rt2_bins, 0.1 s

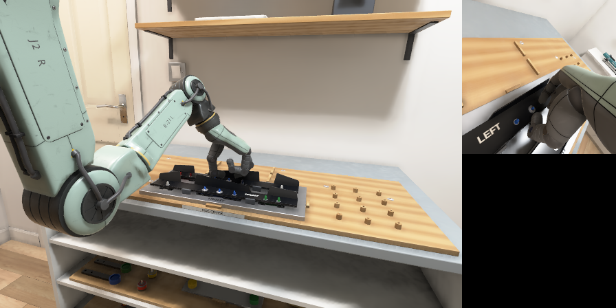R 551 27 46, -1 6 -100, 72 -69 -4, 11, tips 22 35 130, 23 78 131, 8 52 89, -13 48 79. Base. Camera -8 -375 312, 78 56 -27, 59 -81 3

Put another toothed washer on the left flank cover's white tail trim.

0 128 128 128 128 128 128 235 128 129 128 128 128 128 128 128 128 128 128 128 128 128 128
